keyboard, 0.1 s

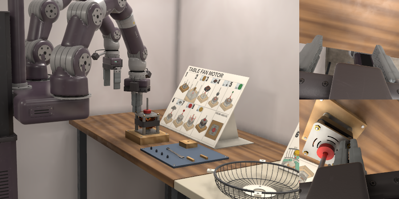R -43 381 1827, 0 100 0, -96 0 29, 7. L -162 320 2059, 0 100 0, 49 0 -87, 94. Base. Camera 493, 0 18 98, 100 -2 0

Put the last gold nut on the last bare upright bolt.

R> x7
